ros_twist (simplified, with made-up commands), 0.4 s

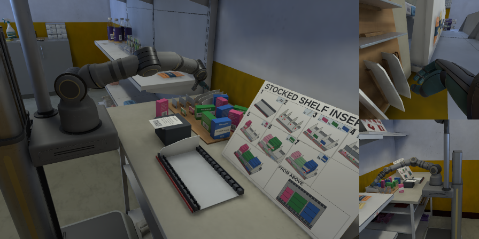R 709 172 90, 71 1 -70, -1 100 0, 10, tips 13 28 104, 18 50 105, 3 52 105. Base. Camera 45 -867 495, 40 81 -44, 90 -43 3

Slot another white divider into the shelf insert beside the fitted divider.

twist: {linear: {x: 0.000, y: 0.001, z: 0.000}, angular: {x: -0.01, y: -0.02, z: 0.00}}
gripper: {position: 0.014}
thumb: {thumb_x: -0.003, thumb_y: -0.011, thumb_z: 0.004}
index: {index_x: 0.000, index_y: 0.010, index_z: 0.001}
middle: {middle_x: 0.000, middle_y: 0.003, middle_z: 0.001}
cmd_vel: {linear: {x: 0.000, y: 0.000}, angular: {z: 0.000}}
